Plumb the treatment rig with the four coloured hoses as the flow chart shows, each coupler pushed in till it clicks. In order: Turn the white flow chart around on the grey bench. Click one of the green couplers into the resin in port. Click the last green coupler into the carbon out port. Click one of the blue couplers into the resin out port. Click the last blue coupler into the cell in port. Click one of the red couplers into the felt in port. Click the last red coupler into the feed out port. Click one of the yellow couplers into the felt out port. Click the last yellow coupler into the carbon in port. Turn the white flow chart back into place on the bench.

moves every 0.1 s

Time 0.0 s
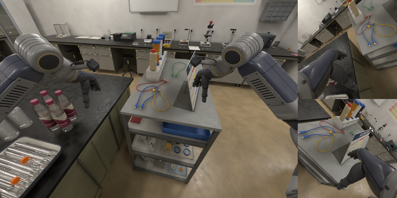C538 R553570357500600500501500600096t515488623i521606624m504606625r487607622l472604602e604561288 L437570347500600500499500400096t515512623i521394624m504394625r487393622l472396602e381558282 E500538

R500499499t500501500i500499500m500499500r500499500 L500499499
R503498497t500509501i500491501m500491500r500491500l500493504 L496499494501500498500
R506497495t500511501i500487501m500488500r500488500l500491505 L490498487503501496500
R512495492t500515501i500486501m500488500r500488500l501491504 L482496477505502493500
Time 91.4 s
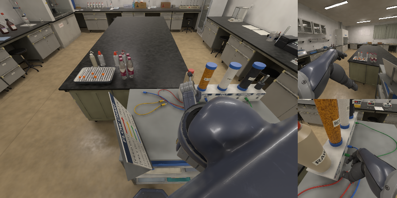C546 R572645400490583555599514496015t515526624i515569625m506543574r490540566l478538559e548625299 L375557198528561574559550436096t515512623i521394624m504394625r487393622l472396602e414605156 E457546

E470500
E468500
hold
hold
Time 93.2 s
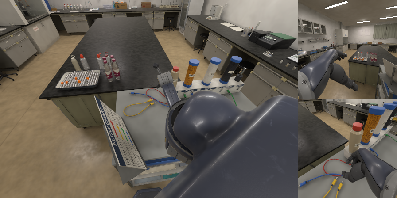C546 R513627408459584536574507567015t515526624i515569625m506543574r490540566l478538559e540624308 L380558183518561577566550444096t515512623i521394624m504394625r487393622l472396602e424605146 E450546

R457505518502475499500e501493514
R458515524502475499500e501491516
R458521528502475499500e500489519
R459524529502476500500e498487523
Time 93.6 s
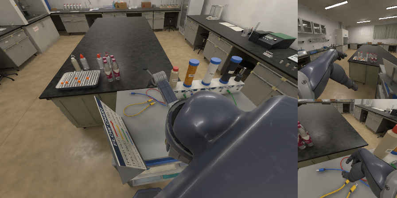C546 R493634418450584520544504590015t515526624i515569625m506543574r490540566l478538559e540620316 L380558183518561577566550444096t515512623i521394624m504394625r487393622l472396602e424605146 E450546

R459525529503476500500e495484526
R461525528503477500500e491481528
R465524525503480501500e487480528
R473524519502485501500
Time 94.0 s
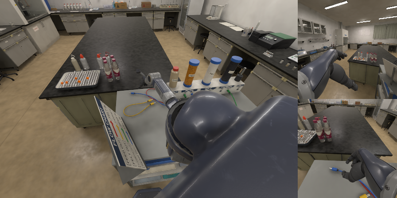C546 R476645429446584505511501599015t515526624i515569625m506543574r490540566l478538559e536611328 L380557182518561577566550444096t515512623i521394624m504394625r487393622l472396602e424605145 E450546

R481523513502490500500
R488522507502495500500
R494520502
R497516500
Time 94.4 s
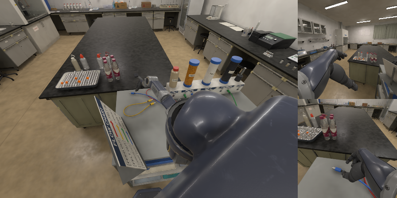C546 R471655432446584502504500600015t515526624i515569625m506543574r490540566l478538559e530608332 L380557182518561577566550444096t515512623i521394624m504394625r487393622l472396602e424605145 E450546

R499510500
R500505499500500500500
hold
hold
hold
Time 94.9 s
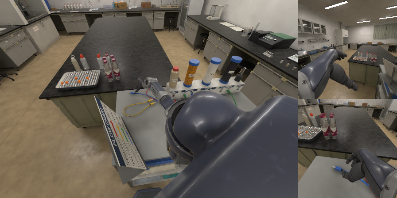C546 R470657432446584502504500600015t515526624i515569625m506543574r490540566l478538559e529608332 L380557182518561577566550444096t515512623i521394624m504394625r487393622l472396602e424605145 E450546

R499501500
R496504500
R494506500
R492507500
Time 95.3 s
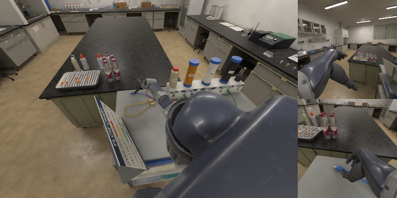C546 R468659432446584502504500600015t515526624i515569625m506543574r490540566l478538559e527608333 L380557182518561577566550444096t515512623i521394624m504394625r487393622l472396602e424605145 E450546

R490509500
R491510500
R493509499
R495509499
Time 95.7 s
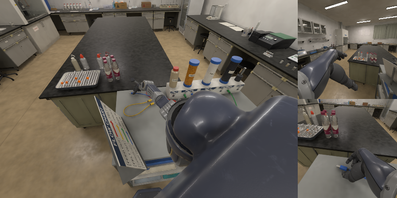C546 R464664432446584502504500600015t515526624i515569625m506543574r490540566l478538559e523607334 L380557182518561577566550444096t515512623i521394624m504394625r487393622l472396602e425605145 E450546

R497508500
R498506500
R499505499
R500504499
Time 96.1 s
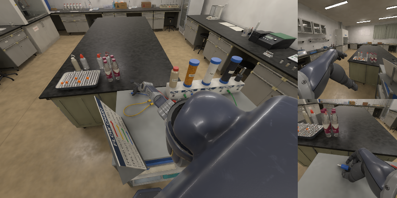C546 R463667432446584502504500600016t515525624i515569625m506543574r490540566l478538559e521607335 L380557182518561577566550444096t515512623i521394624m504394625r487393622l472396602e424605145 E450546

hold
R500501499
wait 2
Rt500503500i500497500
Ri500496500
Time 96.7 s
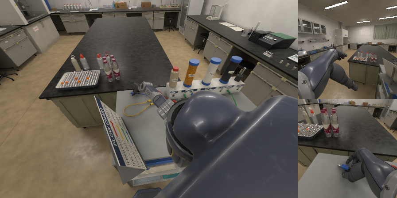C546 R463667432446584502504500600015t515526624i515569625m506543574r490540566l478538559e520607335 L380557182518561577566550444096t515512623i521394624m504394625r487393622l472396602e424605146 E450546

Rt500504500i500496500
Rt499503500i500496500
Rt499503500i500496500
Rt499503500i500495500
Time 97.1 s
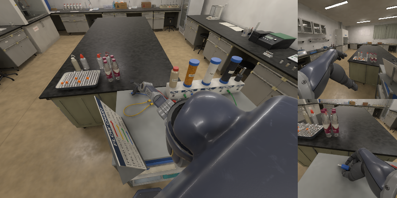C546 R463667432446584503504500600009t516529624i516564625m506543574r490540566l478538559e520607335 L380557182518561577566550444096t515512623i521394624m504394625r487393622l472396602e424605146 E450546

Rt499504500i500495500
Rt499504500i500495500
Rt499504500i501495500
Rt500504499i501495499
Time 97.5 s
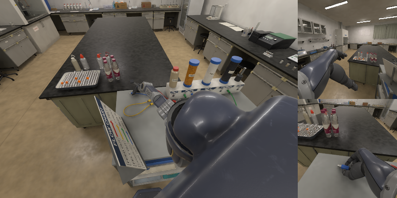C546 R463666433446584503504500600005t516532625i516560626m506543574r490540566l478538559e520607335 L380557182518561577566550444096t515512623i521394624m504394625r487393622l472396602e424605146 E450546

Rt500514495i502485494m500500498r500501498l501501498
Rt501524490i504476489m500500497r500500497
Rt502528488i505474487m500500497l501501497
Rm500500497r500500497
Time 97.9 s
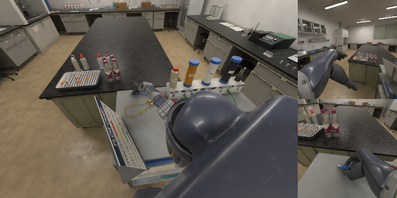C546 R463667432446584502504500600002t516533624i517557625m506544571r490540563l479539557e520607335 L380557182518561577566550444096t515512623i521394624m504394625r487393622l472396602e424605146 E450546

Rm500500497r500500497l500500498
Rm500500497r500500497l500500498
Rm500500497r500500497l500500498
R501500499
R501496499i505474487m500500497r500501497l500501498
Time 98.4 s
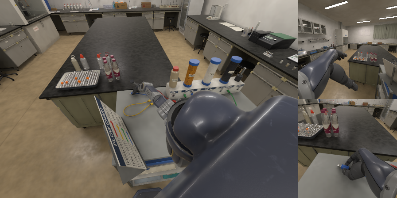C546 R463667432446584503504500600002t516534624i516558625m506544567r490540559l479540554e520607335 L380557182518561577566550444096t515512623i521394624m504394625r487393622l472396602e424605146 E450546

R501490499
R501482500t501519493i503481492m500500497l500501498
R501477499t501512497i502488496m500500497r499501498l500501498
R501474497m500501498e512498501
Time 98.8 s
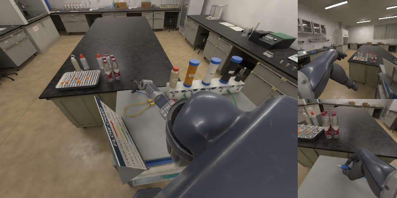C546 R463660432446584503504500600003t516533624i516558625m506544564r490541557l478541552e523607334 L380557182518561577566550444096t515512623i521394624m504394625r487393622l472396602e424605145 E450546

R502474495r499501499l500501499
R503476488t501514495i502487495r500502500
R503480478t501513496i502488496r500502500
R505485467t501514495i502486495
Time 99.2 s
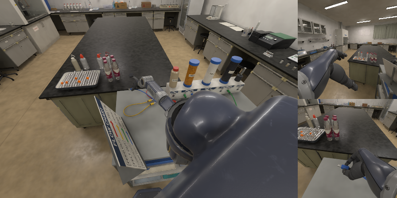C546 R464650427446584503505500600003t516533624i516558625m506545563r490543556l478542551e530610330 L380557182518561577566550444096t515512623i521394624m504394625r487393622l472396602e424605145 E450546

R506490458t502517494i503484493
R507492453t502519493i504481492
R507493453t502522492i504478491
R507495455t503525490i504476489
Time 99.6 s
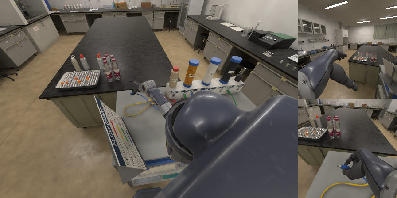C546 R466646407446584503505499600003t516534624i519558625m506545563r490543556l478542551e535621315 L380558182518561577566550444096t515512623i521394624m504394625r487393622l472396602e424605146 E450546

R506496460t503527489i502473487e503516467
R505497469i504474487
R503498479
R502499490t504527488
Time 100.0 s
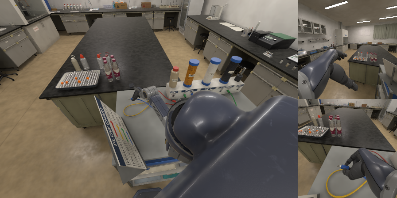C546 R468645394446584503505499600003t515534624i516558625m506545563r490543556l478542551e536627303 L380558183518561577566550444096t515512623i521394624m504394625r487393622l472396602e424605146 E450546

R501500497t504524490i504477489
Rt503515495i502485494m500500499r500500499
Rt502512497i501488496
Ri502488496 B499499499
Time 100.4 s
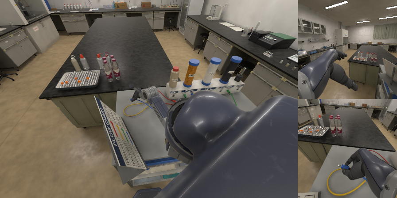C546 R468645393446584503504500600003t516533624i516558625m506545562r490543556l478542551e536627302 L380558183518561577566550444096t515512623i521394624m504394625r487393622l472396602e424605146 E450546

B495493493
B486481482
B476469470
B471462463
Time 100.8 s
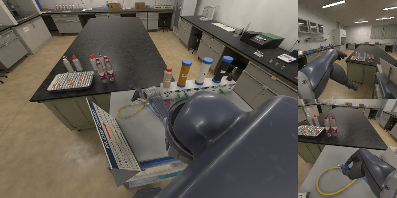C545 R470645393447585503504499600003t516533625i516558625m506545562r490543555l478542551e540627303 L382559183519561577567550445096t515512623i521394624m504394625r487393622l472396602e428605147 E450546

B470461462
B473465466
B480474475
B490487487
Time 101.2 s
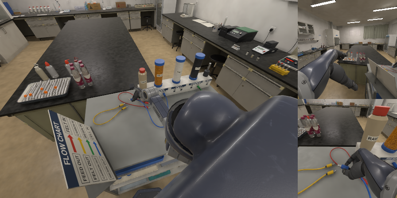C546 R467645392445583502504500600003t516533625i516558625m506545562r490543555l478542551e532627301 L380556182518561577566551444096t515512623i521394624m504394625r487393622l472396602e421605144 E450546

B495492492
B492485486
B485471476
B479460467
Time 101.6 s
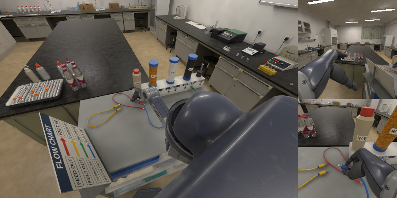C545 R470644394447585503504499600003t516533625i516558625m506545562r490543555l478542551e541627304 L381560183519560577567550445096t515512623i521394624m504394625r487393622l472396602e429605148 E450546

Rt501513495m500500501 B476455464
Rt501515495i502486495 B477458466
Rt501512496i502488496 B482467474
B490481484
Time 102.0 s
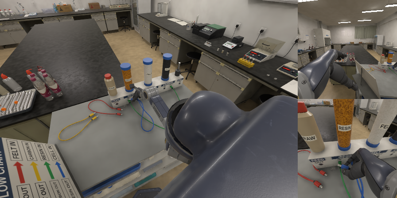C546 R467645392445583502504500600003t516533624i516558626m506545563r490543555l478542551e531627299 L380556182518562577566551444096t515512623i521394624m504394625r487393622l472396602e420605143 E450546

B496492492
B496488489
B491473477
Rt501514495i502486495 B486460466
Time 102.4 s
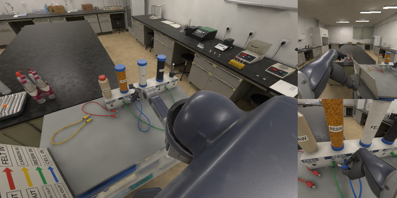C545 R470644394447585503504499600003t517533624i516558626m506545563r490543555l478542551e541628305 L381560183519560578567550445096t515512623i521394624m504394625r487393622l472396602e429605149 E450546

Rt502516494i503483493 B484453462
Rt502519493i504481492 B484453463
Rt501512496i502487495m500500499 B487461469
Ri501488496 B491475479
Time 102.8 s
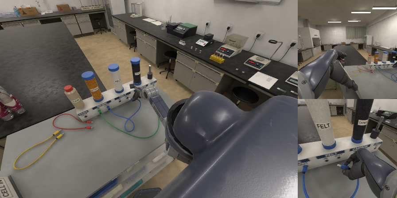C546 R467645392445583502504501600003t517533624i518558625m506545563r490543555l478542551e532627299 L380556182518562577566550444096t515512623i521394624m504394625r487393622l472396602e421605143 E450546

Rt501515495i501485494
Rt501514495i502487495
Rm500500501
Rt500512496i501488496
